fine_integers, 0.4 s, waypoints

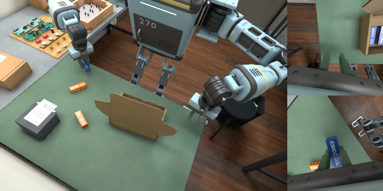R 354 -294 72, 0 0 -100, -89 46 0, 27. L 432 337 145, 0 0 -100, -24 -97 0, 26. Base. Camera 865 210 777, -56 -15 -82, -42 90 12
35436,-29389,7225,16266,-26873,41,2717,43197,33654,14504,31180,-3733,24,2624,0,0,0

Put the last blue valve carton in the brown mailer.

37984,-22645,11998,22445,-21884,23,2417,43215,33678,14473,31188,-3736,30,2624,-11,6,-2
